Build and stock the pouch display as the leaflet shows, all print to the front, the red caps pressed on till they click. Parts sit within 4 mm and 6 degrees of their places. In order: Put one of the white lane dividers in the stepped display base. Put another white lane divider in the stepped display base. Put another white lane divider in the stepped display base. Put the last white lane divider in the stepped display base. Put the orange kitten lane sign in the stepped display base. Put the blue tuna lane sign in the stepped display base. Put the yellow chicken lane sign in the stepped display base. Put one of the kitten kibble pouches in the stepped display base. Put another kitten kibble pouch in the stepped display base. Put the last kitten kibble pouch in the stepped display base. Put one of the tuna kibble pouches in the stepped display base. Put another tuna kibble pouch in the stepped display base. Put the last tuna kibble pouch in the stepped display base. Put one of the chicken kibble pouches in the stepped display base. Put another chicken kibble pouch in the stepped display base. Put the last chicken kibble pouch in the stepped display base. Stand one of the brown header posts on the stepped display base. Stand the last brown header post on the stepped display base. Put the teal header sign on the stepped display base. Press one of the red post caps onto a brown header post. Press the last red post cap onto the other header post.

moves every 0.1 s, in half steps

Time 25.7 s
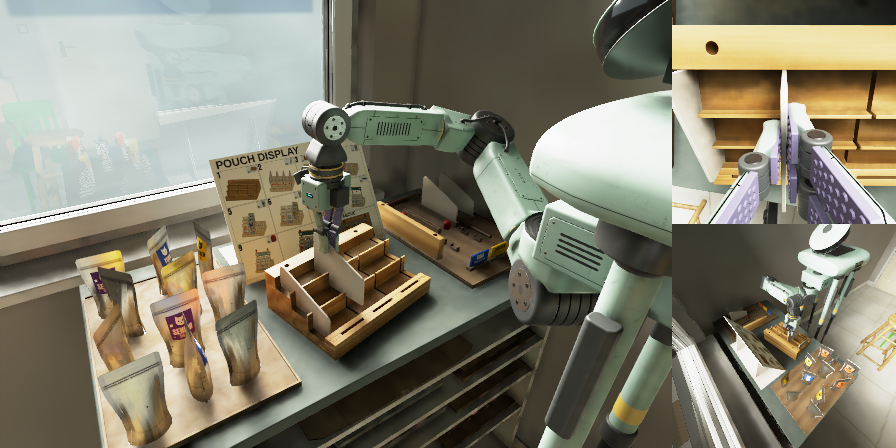C528 R496613429500600499571501570003e578568464

R500542500e504518508
R500536500e504512505
R500528500e504510505
R500518500
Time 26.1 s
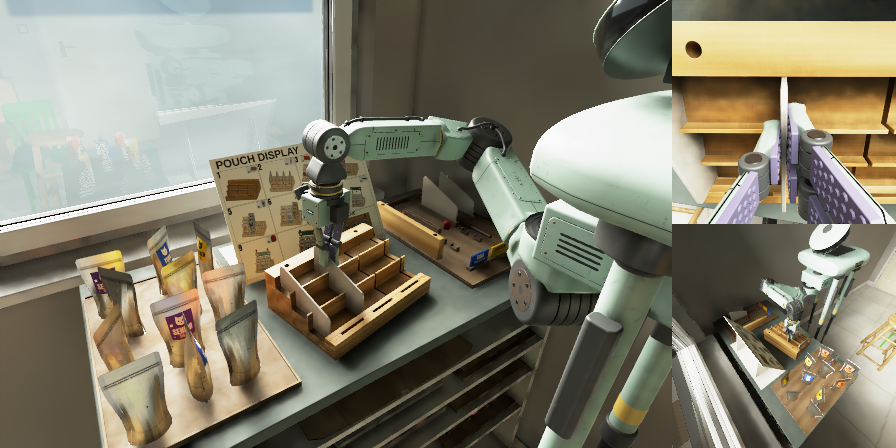C528 R496620429500600499571501570003e579571465

R500508500
hold
hold
R500500500500500500516
